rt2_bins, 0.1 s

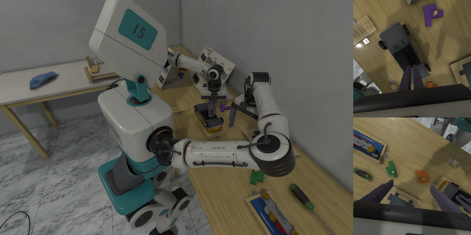R 400 -299 934, 0 0 -100, 0 100 0, 128. L 456 -56 861, 0 0 -100, 75 -66 0, 8. Base. Camera -156 -571 1506, 44 62 -65, 79 -61 -5

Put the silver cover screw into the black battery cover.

0 128 128 128 128 128 128 0 128 128 126 128 128 128 255 128 128 128
